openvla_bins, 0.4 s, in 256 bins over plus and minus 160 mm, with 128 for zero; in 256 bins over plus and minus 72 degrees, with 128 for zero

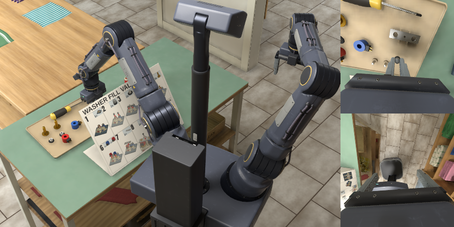R 452 -141 1630, 2 73 68, 86 33 -39, 110. L -335 -25 1982, 2 73 68, 63 -54 55, 13. Base. Camera 1383, -2 -73 -68

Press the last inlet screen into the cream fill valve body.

128 128 128 128 128 128 255 164 71 166 128 128 128 0 128 128 128
